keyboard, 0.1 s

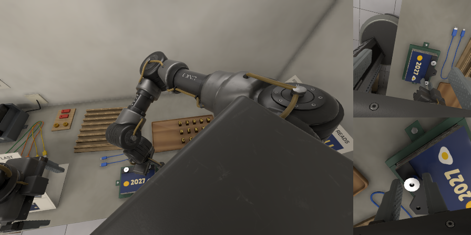R -128 672 186, 0 100 0, -23 0 -97, 30. L -319 417 46, 0 100 0, -14 0 99, 110. Base. Head -44 56. Camera 735, 0 83 56, 100 0 0

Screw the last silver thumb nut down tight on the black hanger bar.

R> q12
